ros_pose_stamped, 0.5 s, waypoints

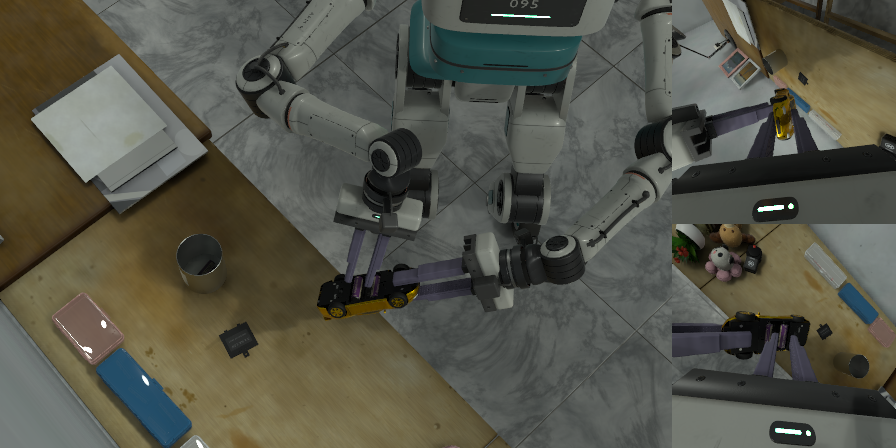R 580 -252 242, 37 -17 -91, -15 -98 12, 22. L 593 -178 235, 6 -92 -39, 39 38 -83, 28. Camera 1215 -263 1732, -44 -2 -90, -5 100 0
right_pose: {position: {x: 0.5797, y: -0.2520, z: 0.2416}, orientation: {x: 0.976, y: -0.062, z: 0.196, w: 0.072}}
right_gripper: {position: 0.0220}
left_pose: {position: {x: 0.5935, y: -0.1778, z: 0.2345}, orientation: {x: 0.152, y: 0.821, z: -0.533, w: 0.135}}
left_gripper: {position: 0.0277}

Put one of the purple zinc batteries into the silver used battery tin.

right_pose: {position: {x: 0.5802, y: -0.2488, z: 0.2415}, orientation: {x: 0.975, y: -0.062, z: 0.197, w: 0.078}}
right_gripper: {position: 0.0180}
left_pose: {position: {x: 0.5927, y: -0.1771, z: 0.2352}, orientation: {x: 0.150, y: 0.821, z: -0.535, w: 0.134}}
left_gripper: {position: 0.0000}
